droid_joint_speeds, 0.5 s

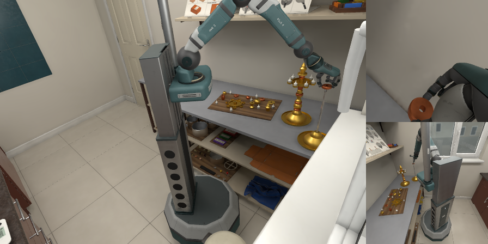R joints 1 40 100 -1 28, 700 23 347, 12 28 -95, 92 -39 0, 23, tips 15 21 124, 16 73 125, 7 45 63. Torso joints 810. Base. Camera 244 -1036 865, -21 82 -53, 98 15 -15

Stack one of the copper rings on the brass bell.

[0.00, 0.03, 0.00, -0.03, 0.00, 0.92, 0.000, 0.000, 0.000, -0.002, 0.003, 0.002, 0.000, 0.000, 0.000, 0.000, 0.000, 0.000, 0.000]
